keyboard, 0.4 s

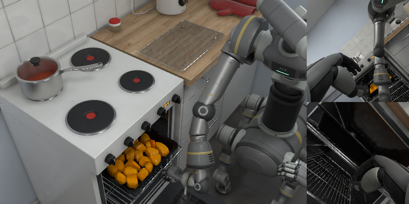R 47 1276 912, -46 81 36, -65 -58 50, 4, tips 13 31 104, 18 48 105, 3 48 105, -10 48 102, -23 50 92. L 448 963 703, -59 67 45, 53 74 -40, 36, tips 13 -15 105, 18 -64 106, 3 -63 105, -10 -64 102, -23 -66 92. Camera 1817, 0 67 75, 100 0 0

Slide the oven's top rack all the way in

R> a54 w42 i3 j3
